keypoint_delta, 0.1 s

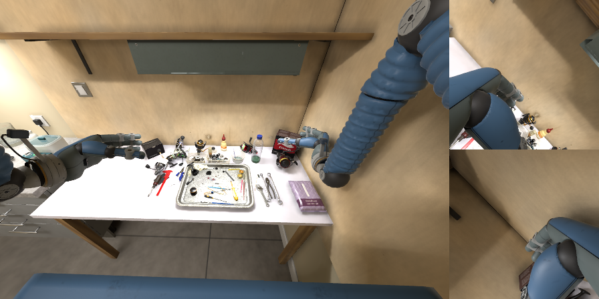R 367 430 658, -47 25 85, 87 -5 50, 148, tips 26 -17 196, 34 167 198, 7 148 199, -22 158 195. L -343 354 465, 84 29 45, 51 -20 -83, 154, tips 26 17 196, 37 -167 199, 7 -168 200, -22 -169 194. Camera 698, 0 62 78, 100 0 0

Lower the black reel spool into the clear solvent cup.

R500500500532498518468501482i492500499m503424435r503410435 L500500500500500500500500500
